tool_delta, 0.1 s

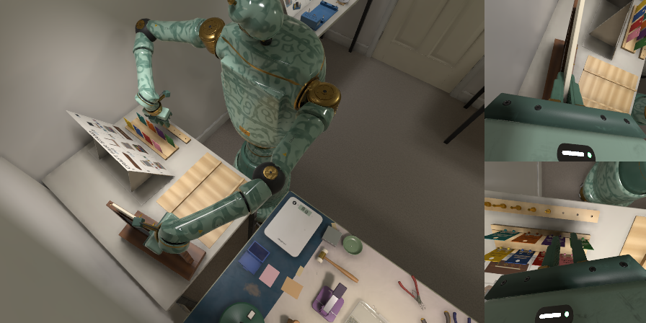R -362 1041 805, 7 99 13, 94 -2 -35, 22. L -279 881 258, -52 81 29, 49 0 87, 8. Base. Camera 1156, 0 87 50, 100 0 0

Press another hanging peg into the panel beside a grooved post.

R536475514500517504500 L493499509500499500492 B500500500
